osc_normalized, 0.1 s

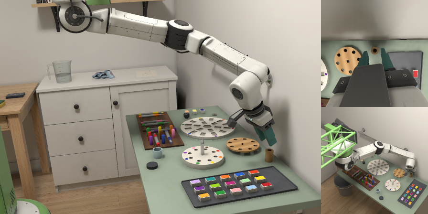R 940 -256 849, 45 8 -89, 17 -99 0, 38. Base. Camera 402 -1222 1334, 16 93 -32, 98 -19 -5

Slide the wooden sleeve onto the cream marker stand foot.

[0.017, 0.009, -0.031, -0.004, -0.002, 0.003, 0.19, 0.000, 0.000, 0.000]
